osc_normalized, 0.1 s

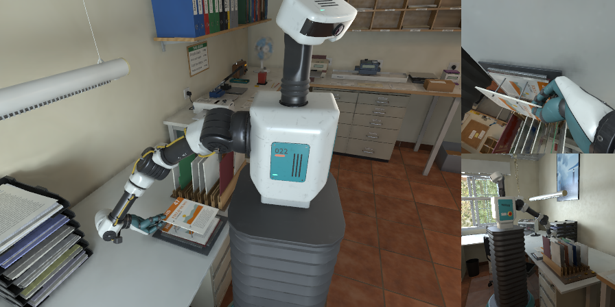R -102 -495 81, -61 78 11, -13 4 -99, 0, tips 14 38 125, 21 50 125, 7 51 125, -12 49 121, -30 64 112. Base. Camera 600 -20 864, -84 -20 -51, -21 98 -4

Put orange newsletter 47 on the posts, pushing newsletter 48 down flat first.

[-0.001, -0.003, -0.019, -0.005, 0.000, 0.000, 1.00, 0.000, 0.000, 0.000, 0.000, 0.000, 0.000, 0.000, 0.000, 0.000, 0.000, 0.000, 0.000, 0.000, 0.000, 0.000, 0.000, 0.000, 0.000]
